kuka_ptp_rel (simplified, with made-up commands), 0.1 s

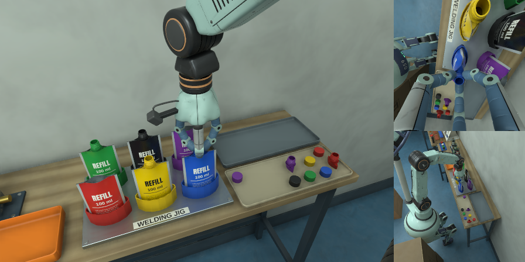R joints -3 -1 115 -1 55 41, 369 19 153, 0 0 -100, 79 -61 0, 14, tips 0 -15 145, 12 8 145, -13 7 145. Torso joints 166. Camera 33 278 523, 63 -48 -61, -63 -77 -4

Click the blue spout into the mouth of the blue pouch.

PTP_REL {A1 -0.01, A2 0.39, A3 0.25, A4 -0.01, A5 -0.62, A6 0.03}
GRIP(25.0)
